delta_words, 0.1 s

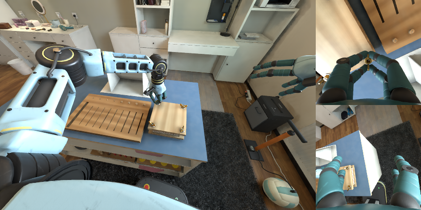R 416 239 319, -11 82 57, 87 35 -33, 112, tips 19 -66 131, 19 66 131, -19 66 131, -19 -66 131. L -2 449 416, 0 100 0, -76 0 65, 0, tips 18 6 130, 19 -7 130, -19 -6 130, -19 7 130. Base. Head 17 50. Camera 1330, 0 76 65, 100 0 0

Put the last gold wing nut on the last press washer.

R right 0 tipaway 0t500501501i500500500m500500500r500500500 L left 3 near 3 cw 12t500473481i500540464m500540465r500460465 B500500500
